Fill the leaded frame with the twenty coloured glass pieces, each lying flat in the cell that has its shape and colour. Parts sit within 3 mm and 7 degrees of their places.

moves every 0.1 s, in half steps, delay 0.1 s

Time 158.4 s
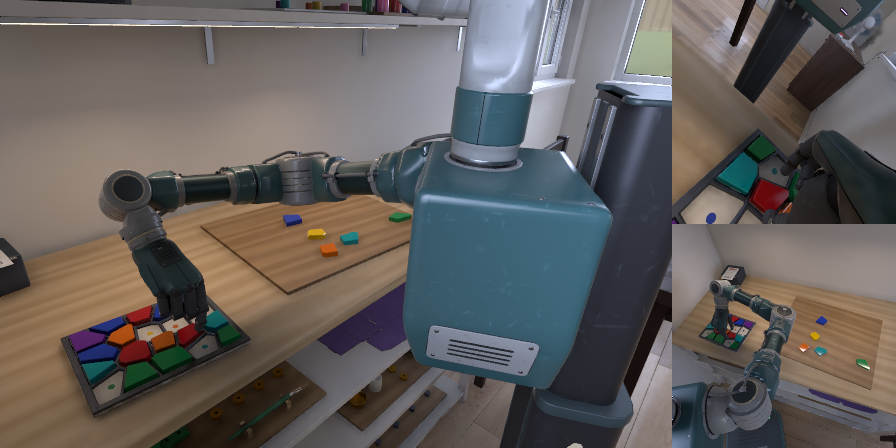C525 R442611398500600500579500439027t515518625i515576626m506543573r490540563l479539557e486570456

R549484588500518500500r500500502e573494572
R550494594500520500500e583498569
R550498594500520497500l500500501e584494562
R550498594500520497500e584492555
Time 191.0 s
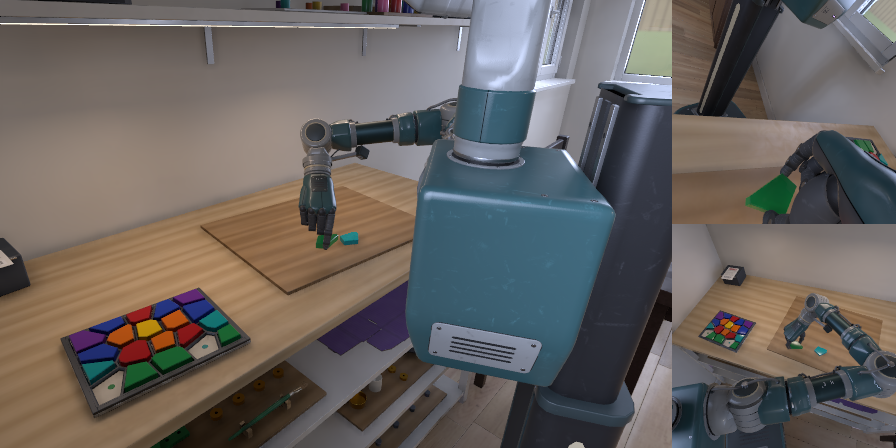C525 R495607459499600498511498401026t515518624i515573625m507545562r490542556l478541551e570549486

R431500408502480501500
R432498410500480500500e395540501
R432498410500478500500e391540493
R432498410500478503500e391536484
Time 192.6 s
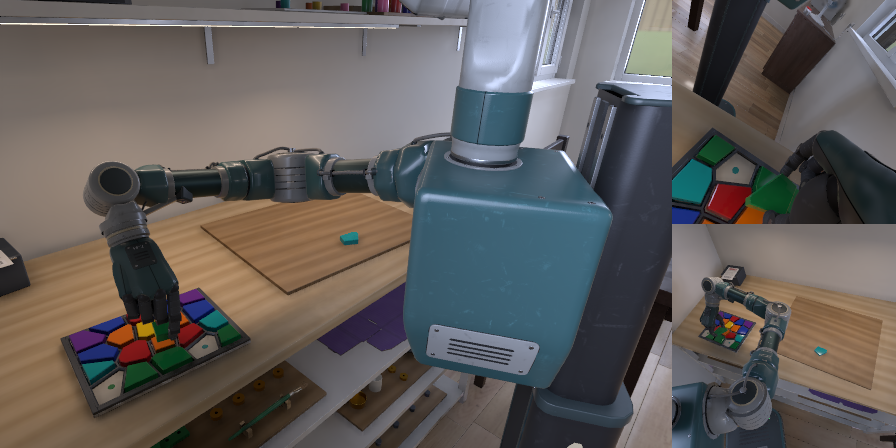C525 R435607384501600500567499425026t515518624i515573625m507545562r490542556l478541551e482569450

R442516423500482503500
R452520436502486501500
R469522456502488501500
R482520472500492503500
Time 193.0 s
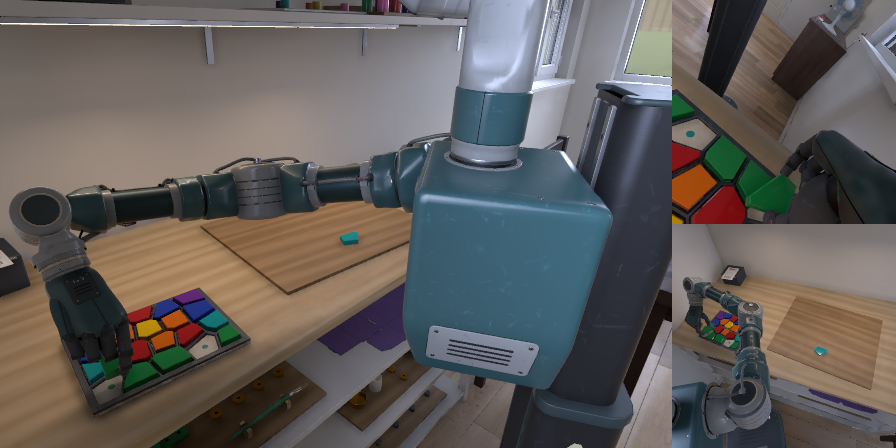C525 R424611368501600500576499435026t515518624i515573625m507545562r490542556l478541551e471567427

R492512488
hold
hold
hold
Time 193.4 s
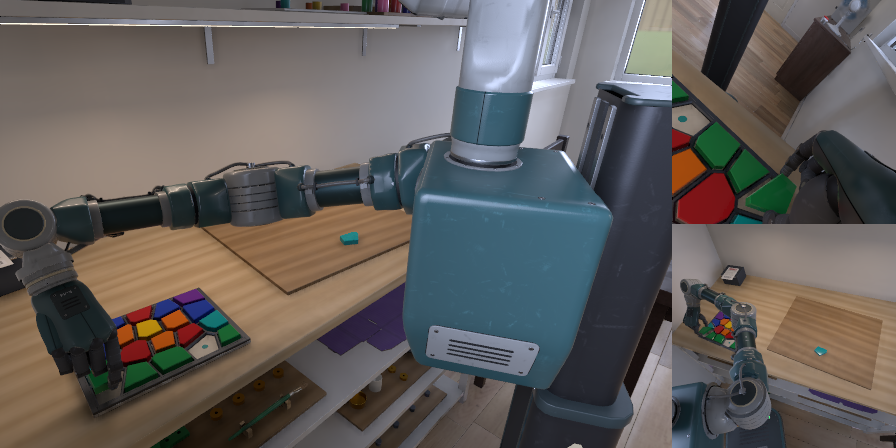C525 R422613366500600500577500436026t515518624i515573625m507545562r490542556l478541551e469567420

R505506497505500504500
R508512494509500511500
R508516494510500513500
R507512495508500512500t500508499i501493499r500501500l500501500e501494511
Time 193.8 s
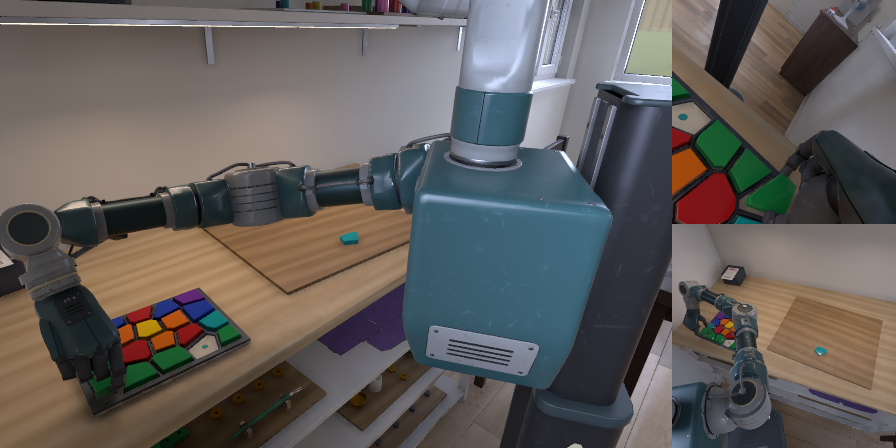C525 R422615365495600504577507437026t515518624i515573625m507545562r490542556l478541551e469568421

R504508498506500508500t500503500i500498500l500501500
R501502498t500499500i500501500r500499500l500499500
Rt500499500i500501500r500499500l500499500
Ri500499500
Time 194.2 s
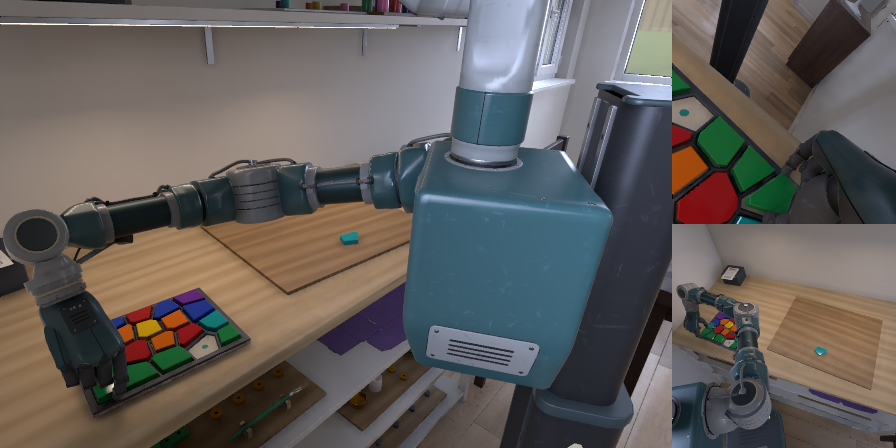C525 R422617366490599508577512437028t515517624i515574625m507545562r490542556l478541551e470567423

R503496497i500500499
R504494498t500496500i500504500
Rt500495500i500508500m500499505r500499502l501499502
Rt500496500m500498507r500499506l501499505
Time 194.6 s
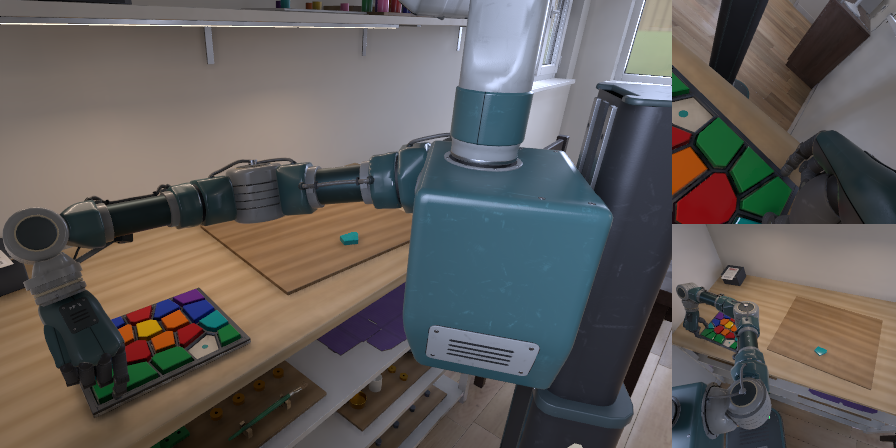C525 R423616365490599507577512437031t515515624i515576625m507545562r490542556l478541551e470567423

Rm500498508r500499505
Rm499500506
R501496498m499501505r500500502l500500502
R502476501r500500502
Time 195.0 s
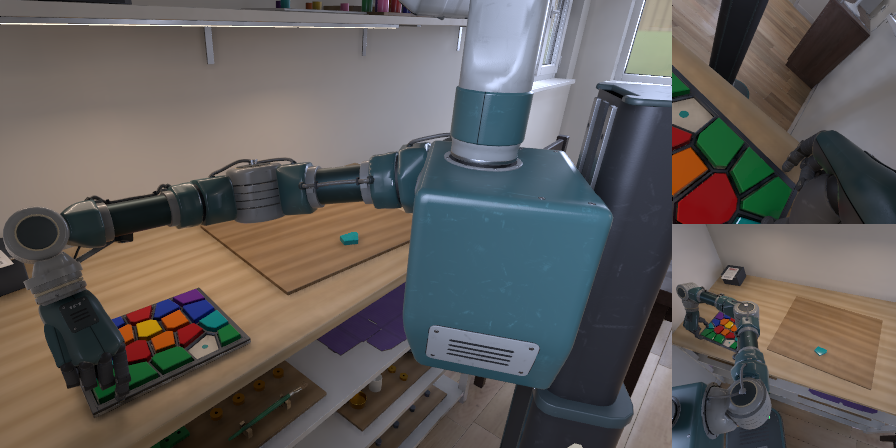C525 R423616365490599507577512437035t515512624i515581625m506543571r490540562l478540556e470567423

R506458508500502500500t500502500i500499500m500500502r500500504l500499503
R526456532498504499500t501506500i501494500m501500500r500500502l501500502
R545468558498506499500t500502500i500499500m500500501r500500502l501500502
R558480580498508499500r500500501
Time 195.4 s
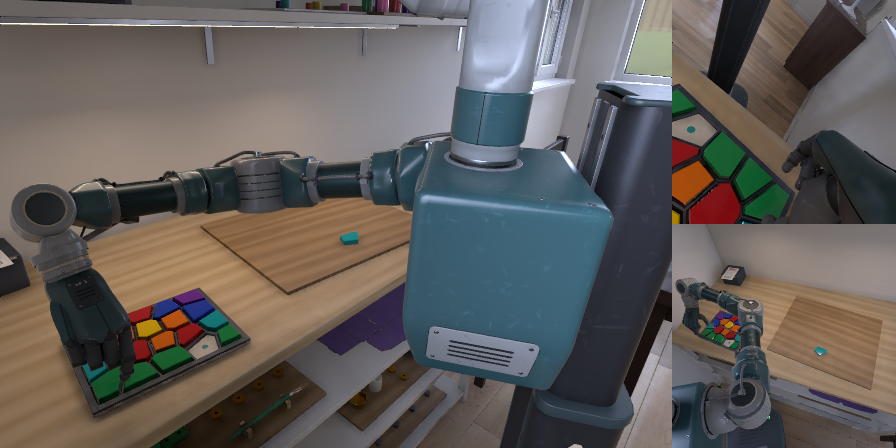C525 R426609370491599507576512436031t515515624i515578625m506544574r490540565l479539559e470565428

R565490588497508497500t500498500e550510602
R568496590497508497500e560506602
R568500590497508497500
R568500588498510496500
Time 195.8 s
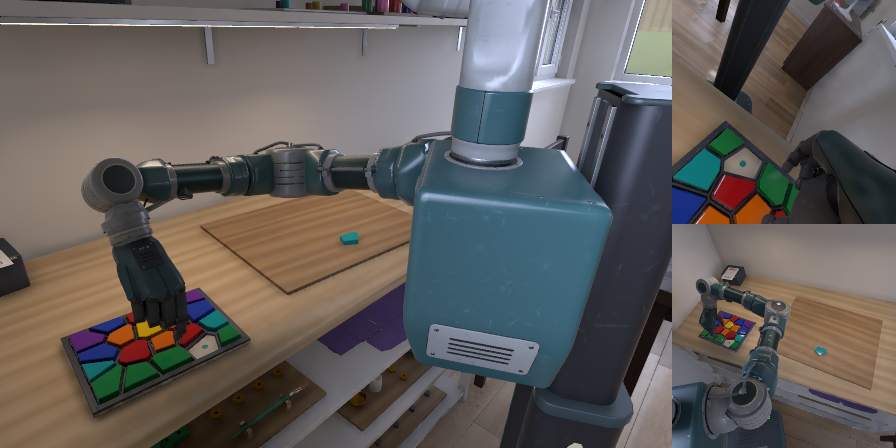C525 R439607389491599506572510431033t515514624i515580625m506544575r490540566l479539559e481566450

R566500589498510496500
R566500589498508496500
R566500589497508497500e589496572
R566500589500508497500e590488564
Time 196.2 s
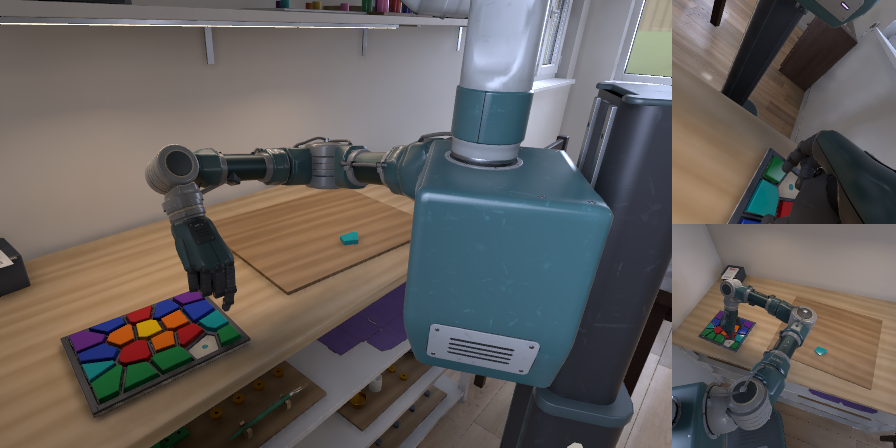C525 R453607409493600504567508426033t515514624i515580625m506544575r490540566l479539559e498568468

R566498589500508497500e593490557
R565498588498508496500e594488550
R566500589497508497500e599484544
R566500589497508497500e600480536
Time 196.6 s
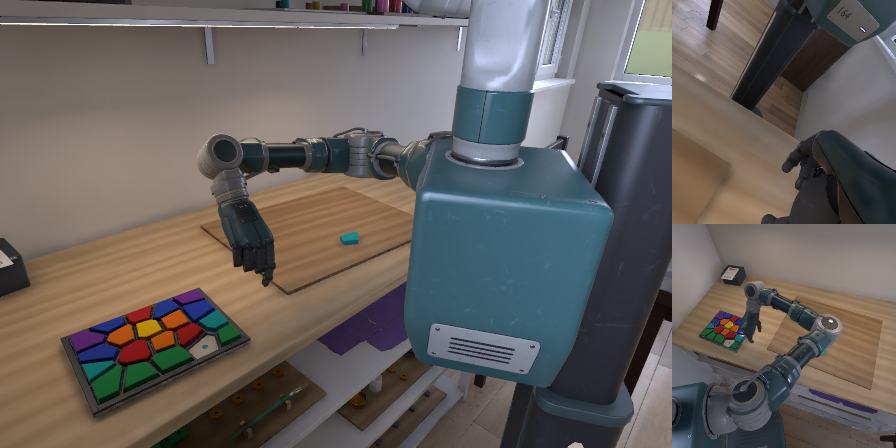C525 R467607428495600503563505422033t515514624i515580625m506544575r490540566l479539559e518566481

R566498589498508496500
R566498589500508497500
R566498589500508497500
R566500589500508497500
